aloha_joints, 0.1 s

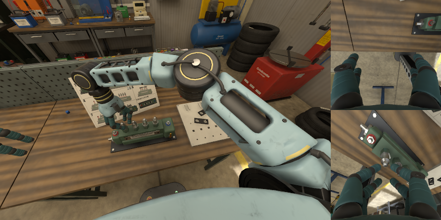R joints 104 -17 -109 56 121 -92 117, 413 108 187, -18 -16 -97, 66 -75 0, 19, tips 18 -18 131, 19 17 131, -19 17 131, -19 -17 130. L joints 119 97 -89 124 -75 116 -59, 316 399 306, 0 0 -100, 0 -100 0, 112, tips 19 66 131, 19 -66 131, -19 -66 131, -19 66 131. Torso joints 783. Base. Head -13 52. Camera 127 -13 597, 60 -14 -78, -22 -98 0
[2.068, 1.688, -1.558, 2.172, -1.317, 2.019, -1.030, 1.00, 0.019, 0.066, 0.131, 0.019, -0.066, 0.131, -0.019, -0.066, 0.131, -0.019, 0.066, 0.131, 1.822, -0.297, -1.896, 0.983, 2.110, -1.604, 2.043, 0.17, 0.018, -0.018, 0.131, 0.019, 0.017, 0.131, -0.019, 0.017, 0.131, -0.019, -0.017, 0.130, 0.783, 0.000, 0.000, 0.000, -0.221, 0.900]

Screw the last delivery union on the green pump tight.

[2.070, 1.685, -1.556, 2.170, -1.314, 2.021, -1.028, 1.00, 0.019, 0.066, 0.131, 0.019, -0.066, 0.131, -0.019, -0.066, 0.131, -0.019, 0.066, 0.131, 1.842, -0.312, -1.887, 1.037, 1.978, -1.619, 1.472, 0.18, 0.018, -0.019, 0.131, 0.019, 0.018, 0.131, -0.019, 0.018, 0.131, -0.019, -0.017, 0.131, 0.782, 0.000, 0.000, 0.000, -0.221, 0.900]
